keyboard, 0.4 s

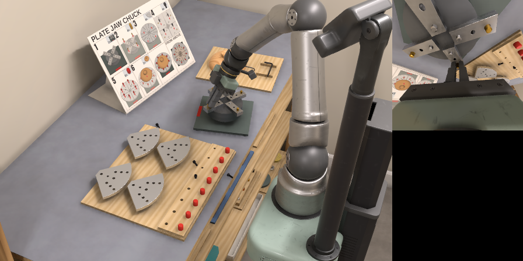R 54 1113 1462, -44 89 -15, 34 0 -94, 7. Base. Camera 1205, 0 65 76, 100 0 0

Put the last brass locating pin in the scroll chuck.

> d1 z15
